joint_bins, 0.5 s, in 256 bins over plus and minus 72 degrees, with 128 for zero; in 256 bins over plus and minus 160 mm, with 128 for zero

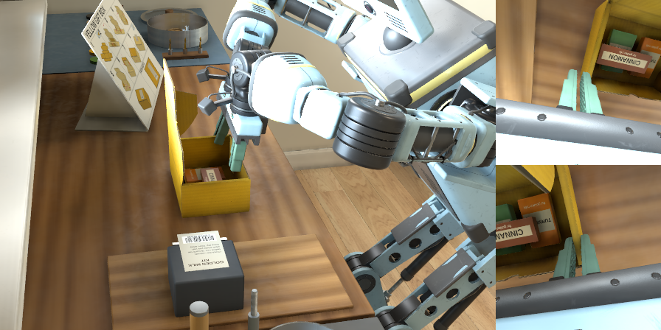R joints 150 33 -113 117 -93 70 -97, 512 -126 76, 33 0 -94, 2 -100 1, 10. L joints 144 32 -97 104 101 -85 72, 518 111 135, 14 -4 -99, 0 -100 4, 7. Torso joints 298. Base. Camera 768 1348 823, -19 -86 -48, -98 20 2

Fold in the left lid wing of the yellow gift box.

127 128 127 128 126 127 129 18 123 129 131 91 139 121 92 0 127 128 128 128
